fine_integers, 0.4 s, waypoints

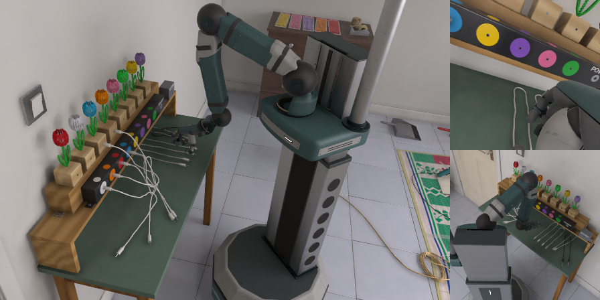R 346 -289 109, 30 1 -95, 38 -92 11, 22, tips 17 21 106, 17 73 108, 6 43 74. Base. Camera 877 855 1040, -44 -68 -59, -86 50 7
34569,-28863,10898,29917,6228,4647,2174,1688,2136,10601,1654,7275,10756,634,4346,7430,0,0,0

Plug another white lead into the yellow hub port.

33316,-31899,3189,29230,-744,10293,2193,1691,2129,10603,1636,7283,10797,635,4327,7407,-1,0,1
